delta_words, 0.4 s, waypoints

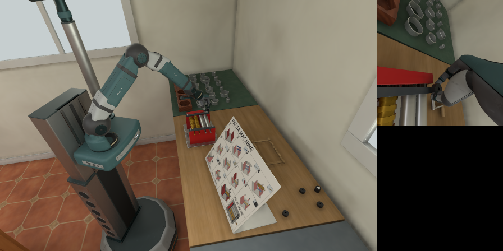R 64 734 1074, 25 96 -15, 53 0 85, 8, tips 12 29 124, 16 61 125, 7 45 63. Base. Camera 865, -5 62 78, 100 8 0

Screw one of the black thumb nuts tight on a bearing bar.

R right 2 up 1 near 2 tipaway 3 cw 8 tipleft 5 close 8t512536484i505469485m500500501 B500500500
